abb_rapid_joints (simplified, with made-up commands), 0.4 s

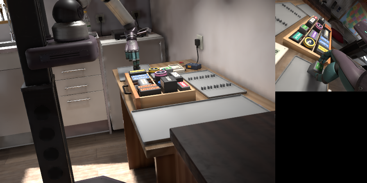R joints -63 68 -15 69 -1 79 155, 383 345 844, -1 -1 -100, -22 -97 1, 43, tips 15 18 125, 23 75 126, 6 76 126, -10 40 66, -21 39 60. Torso joints 749. Base. Camera 68 -1181 1195, 19 93 -31, 97 -23 -10
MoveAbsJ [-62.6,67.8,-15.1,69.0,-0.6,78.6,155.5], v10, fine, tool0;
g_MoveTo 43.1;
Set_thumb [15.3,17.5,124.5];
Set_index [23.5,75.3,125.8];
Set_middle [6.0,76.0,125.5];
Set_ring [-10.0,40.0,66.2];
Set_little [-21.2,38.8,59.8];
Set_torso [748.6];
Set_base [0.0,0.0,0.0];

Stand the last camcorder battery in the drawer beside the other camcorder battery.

MoveAbsJ [-62.5,68.8,-15.0,68.5,-0.5,78.1,155.6], v20, fine, tool0;
g_MoveTo 21.2;
Set_thumb [15.3,27.7,123.7];
Set_index [23.5,66.9,124.9];
Set_middle [6.0,68.6,125.5];
Set_ring [-10.0,40.0,65.9];
Set_little [-21.2,38.8,58.8];
Set_base [0.0,0.1,0.0];
